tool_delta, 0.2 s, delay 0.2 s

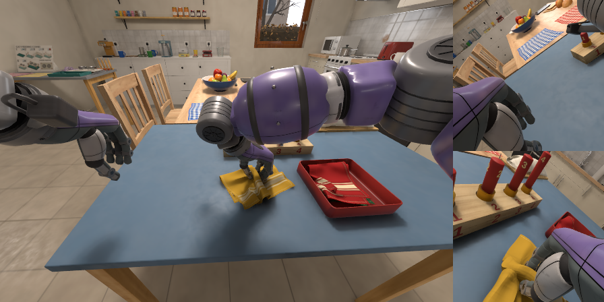R 75 316 329, 1 100 1, 93 -1 36, 0, tips 16 43 122, 21 57 125, 4 56 124, -13 53 122. L -205 194 229, -1 100 9, 6 9 -99, 25, tips 15 -27 124, 21 -67 125, 4 -67 125, -12 -67 122. Base. Camera 336, 0 57 82, 100 0 0

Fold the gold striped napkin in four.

R499501470t500508497i500492497m500497499r500500500 L500500500500500500501t500500501i500499500m500500500r500500500 B500500500
